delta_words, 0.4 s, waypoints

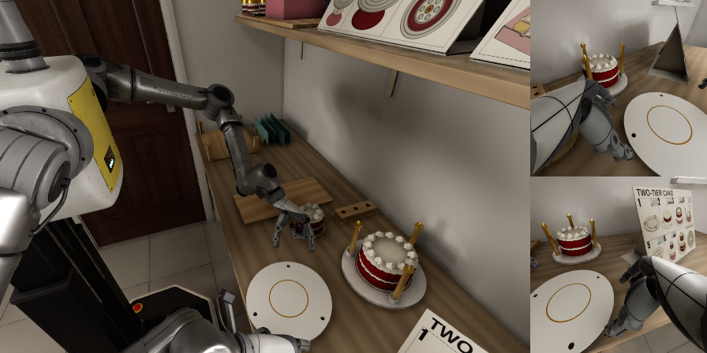R 24 619 257, 12 84 52, 97 2 -25, 59, tips 10 -1 134, 16 102 135, 7 47 80, -11 44 71. L 71 623 512, -8 85 -53, -99 -2 12, 60, tips 10 1 134, 16 -103 135, 7 -47 80, -11 -43 72. Base. Camera 709, -1 58 82, 100 2 0

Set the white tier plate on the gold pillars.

R right 2 down 69 away 7 tipaway 0 open 1t500500500m500500499r500500499 L right 1 down 65 near 6 tipaway 0 close 1t500500500i500500500m500500500r500500500 B500500500
